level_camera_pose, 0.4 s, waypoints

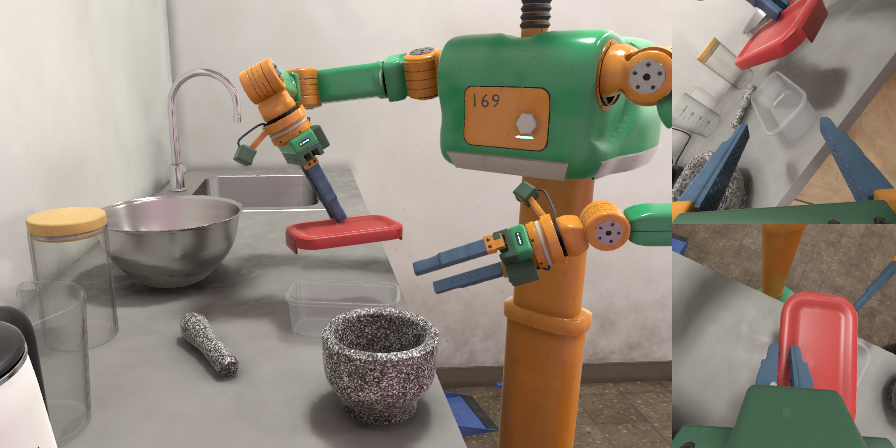R -2 229 915, 46 88 7, 35 -11 -93, 11. L 132 289 783, -89 38 23, 43 57 71, 80. Camera 378, 0 26 97, 100 1 0
R500557479546588507535489407011 L533572446411538523543557571080

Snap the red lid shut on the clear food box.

R503561465545589488495489401009 L534578447409538516526523594080
